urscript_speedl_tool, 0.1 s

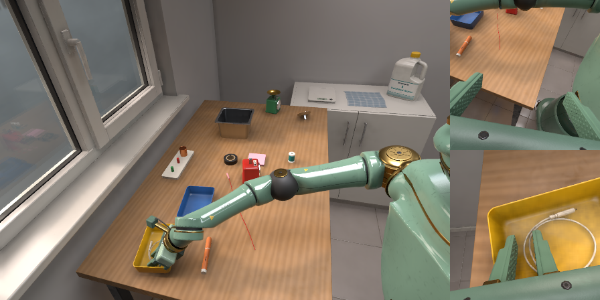R -264 751 499, -64 77 8, 13 0 99, 22. L 151 511 213, 2 57 82, 100 6 -6, 110. Camera 1625, -4 58 81, 100 6 0

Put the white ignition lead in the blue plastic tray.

speedl(in_tool([-0.015, -0.001, 0.016, 0.00, 0.00, 0.00]), a=5) # right
rq_move(204) # right
speedl(in_tool([0.000, 0.000, 0.000, 0.00, 0.00, 0.00]), a=5) # left
rq_move(0) # left
